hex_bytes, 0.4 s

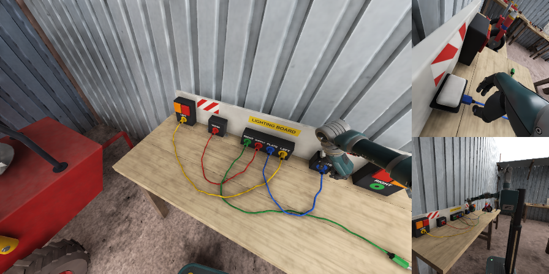R 513 547 336, -1 99 16, 76 11 -64, 31, tips 14 25 124, 23 72 125, 5 71 125, -10 43 58, -22 41 52. Base. Camera 622, 0 71 70, 100 0 0

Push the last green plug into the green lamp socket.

5D598659775D976AFC8A98047CD80180081E80180682D8008017E684280A7EB82C800800800
